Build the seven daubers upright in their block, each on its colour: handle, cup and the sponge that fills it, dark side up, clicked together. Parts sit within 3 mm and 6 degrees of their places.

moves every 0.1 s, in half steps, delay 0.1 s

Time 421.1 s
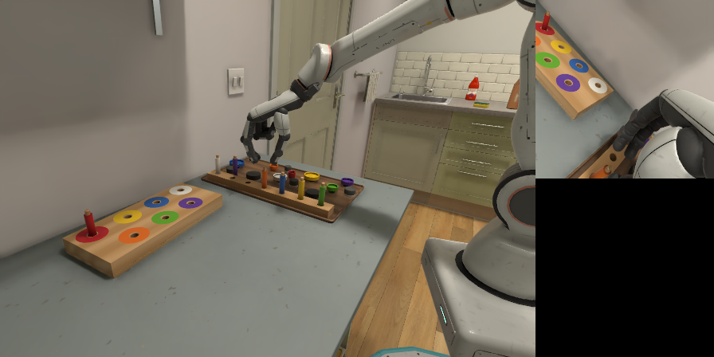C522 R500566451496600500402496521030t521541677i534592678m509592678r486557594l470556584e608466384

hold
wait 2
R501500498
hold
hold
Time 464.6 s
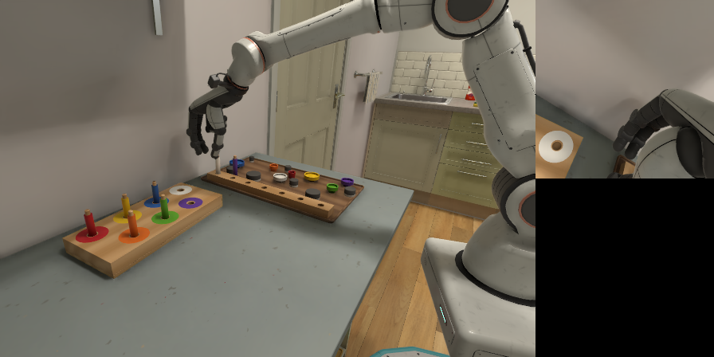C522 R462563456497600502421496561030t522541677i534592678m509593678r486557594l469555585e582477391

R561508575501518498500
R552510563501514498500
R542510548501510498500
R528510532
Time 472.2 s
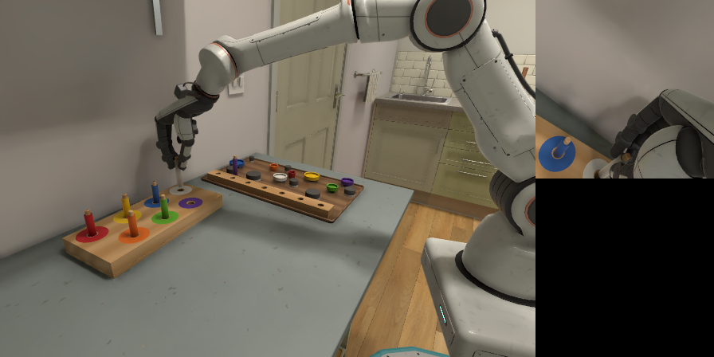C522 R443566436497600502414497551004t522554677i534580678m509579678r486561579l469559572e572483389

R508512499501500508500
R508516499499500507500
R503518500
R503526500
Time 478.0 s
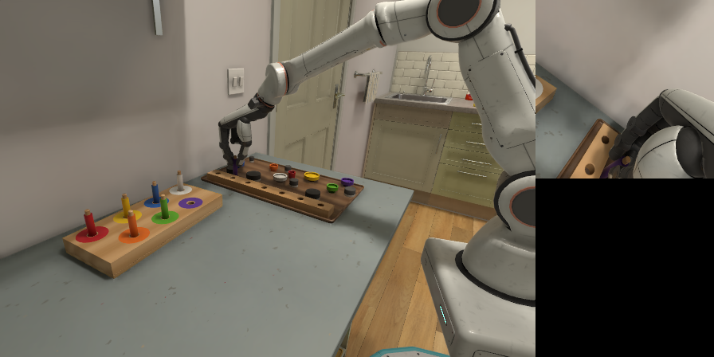C522 R477577474497600502414496551007t521550677i534576679m509579678r486557594l470555585e586478400

Rt501513496i499496498m499496497
R501494498i499495498m499495498r500500496l501501496
R501480498i499494498m500494498r500500496l501501496
R501462496m500494498r500500496
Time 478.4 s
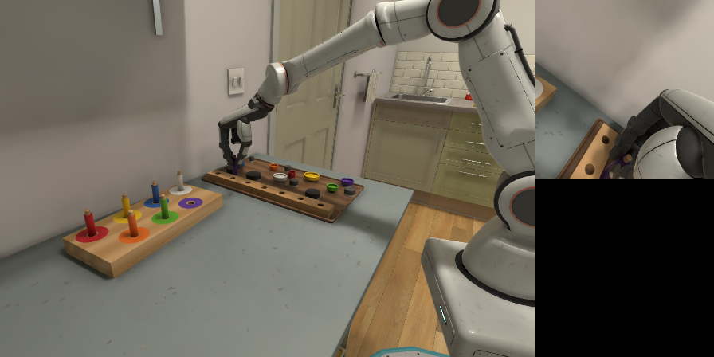C522 R477576474497600502414497551003t522553676i534576678m508580678r486557589l470556580e586478400

R495444481r499501496l501501497
R485436461500498500500t500507498i499497499m500496498r499501496l500501497
R474448432i499497499r500501496l500501497
R466470410501498498500t500508498i499496499m500495498r500501496l500501497
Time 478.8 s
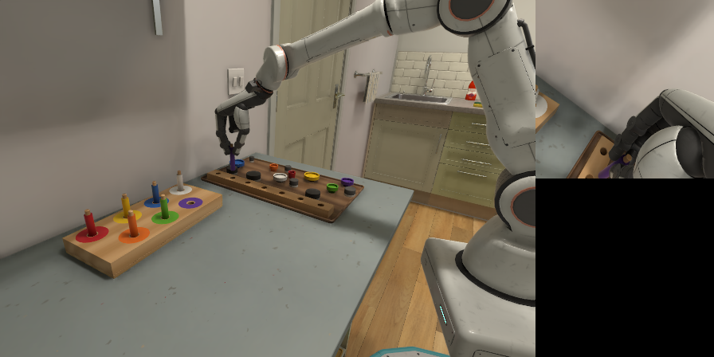C522 R474565468496600502414496551003t522553676i534576678m509579678r486558584l470558576e588476397

R462486402501498498500t500510497i498495498m500494497r500501497l500501497
R461492401500496500500r499502498
R462498399r499502498l500501499
R462502399497496500500i499495498l500501499
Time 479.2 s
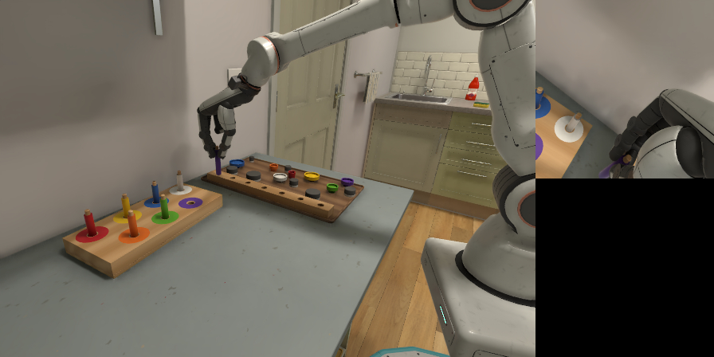C522 R466562447497600503413496549003t522553676i533576678m509579678r486559581l469559573e589473389

R462504402r500502499
R464504406500496500500
R470508418
R476510433
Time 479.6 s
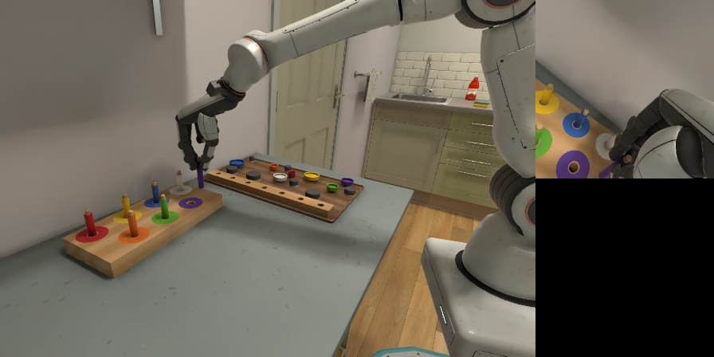C522 R458563426497600503412496547003t522553676i534575678m509579678r486561580l469560572e587473383

R485510458497498500500
R493510477
R497506490
Rt500507498i499497499m500496498
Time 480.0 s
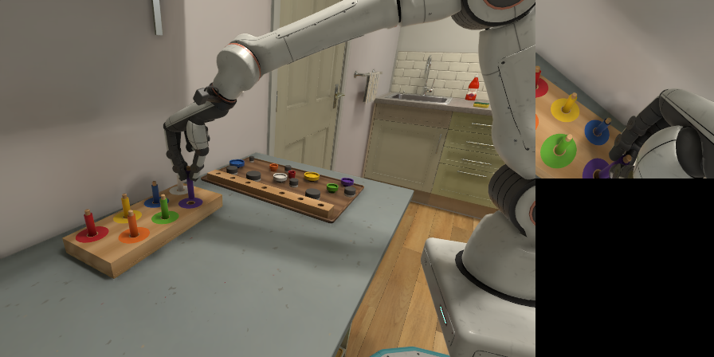C522 R455566418497600502411497546003t522553676i534575678m509579678r486561580l469560572e584474381

hold
hold
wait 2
R503498502
hold
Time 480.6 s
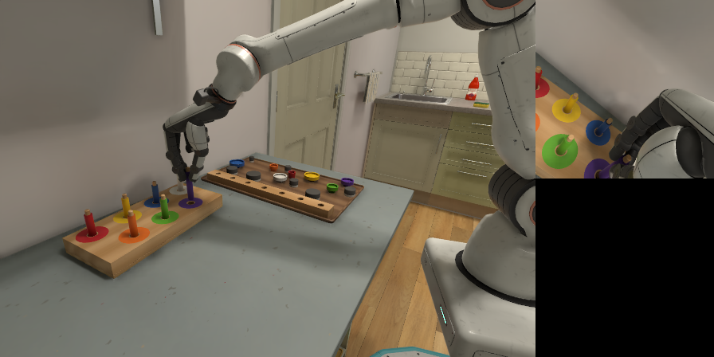C522 R455566418497600501411497546003t522553676i534576678m509579678r486561580l469560572e584474381

R503498502
hold
hold
R501504498502500504500
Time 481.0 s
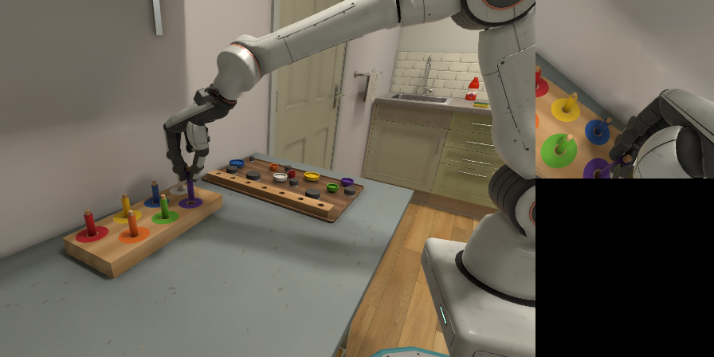C522 R455566418497600501411497546003t522553676i534576678m509579678r486561580l469560572e584474381

R502510497504500505500
R502514497
R501516498
R503524500
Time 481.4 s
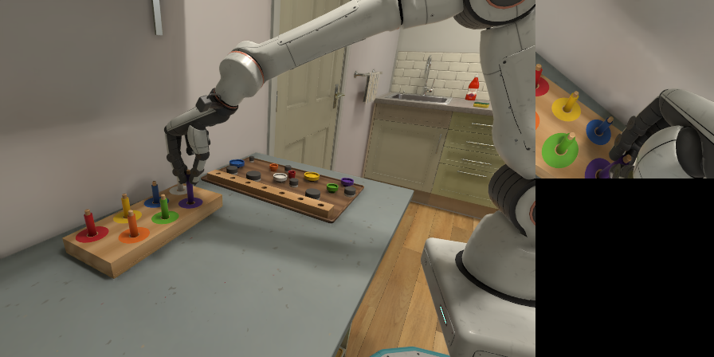C522 R455568418495600503411494546003t522553676i534576678m509579678r486561580l469560572e585473381

R503530500
R503526500
R502520501
R502512501
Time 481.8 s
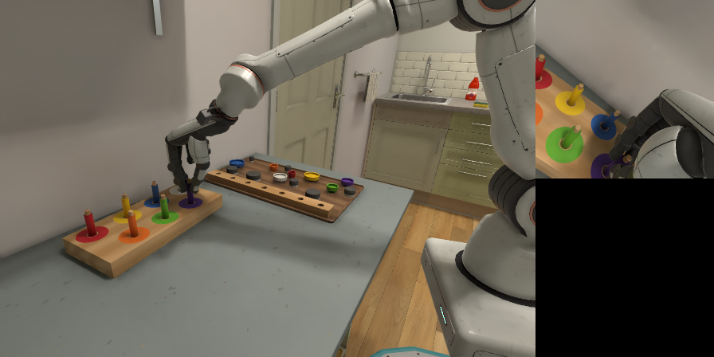C522 R455574418495600503411494546003t522553676i534576678m509579678r486561580l469560572e583474381

R503506500
R503500500
Rt500508498m499495498
Rt500509497i499496498
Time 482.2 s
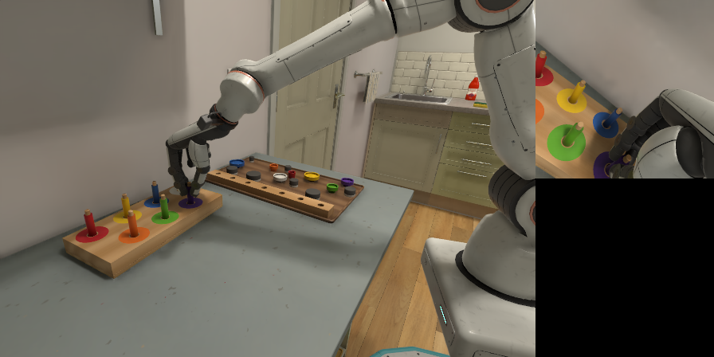C522 R455576418495600503411494546003t522553676i534576678m509579678r486561580l469560572e582475381

Rt500510497i499495498m500494498
Rt500508498i499496499m500495498
Rt500502500i500499500m500498500
R503498500t500499500i500501500m500501500
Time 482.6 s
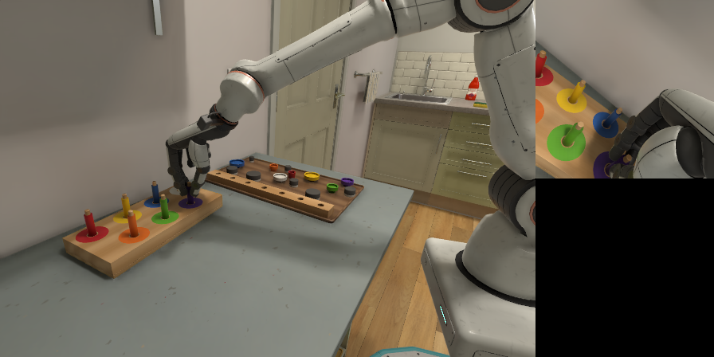C522 R455576418495600503411494546003t522553676i534576678m509579678r486561580l469560572e582475381

R500498500t500499500i500502500m500502500
R499498502t500498500i500502500m500502500
R499498502t500497500i500503500m500503500
R498498503t500494500i500508500m500506500r500499502l500499502
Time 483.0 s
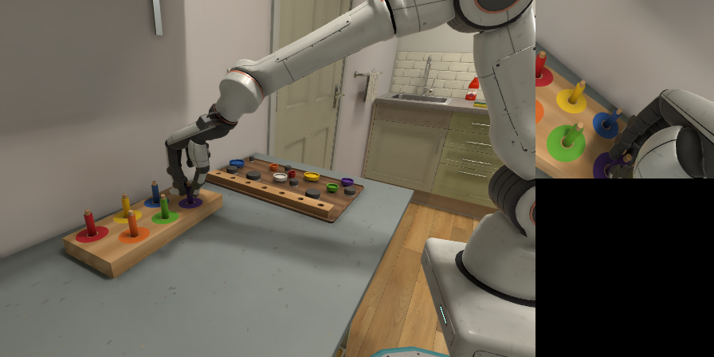C522 R454576418495600503411494546007t522551677i534578678m509581678r486561580l469560572e582475381

Rt500490500i499516500m500512500r500500505
R499496504i500513500m500510500r500499506l501497507
R508492516498500499500i500508500r500495507l502496506
R521488532498502496500r500496506l501498507
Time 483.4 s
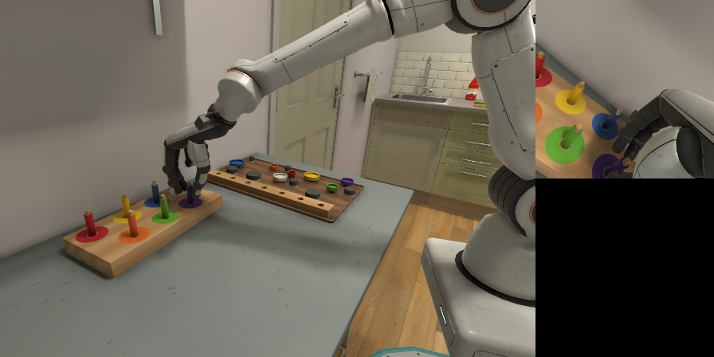C522 R454576418495600503411494546028t522542677i534591678m509592678r486560584l469558575e581475381

R538488555r500498506l501499505
R552490573498502499500r500501505l500501504
R563494585r500500503l501500503
R569498587500504500500r500500502
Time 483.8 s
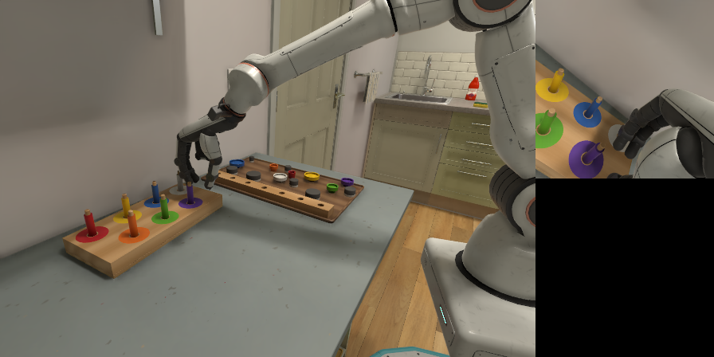C522 R461574429497600502412496547032t522540677i534593678m509594678r486557592l470555583e585474384

R573500585
R577502583500504500500
R580504580500506500500
R581504576501506498500
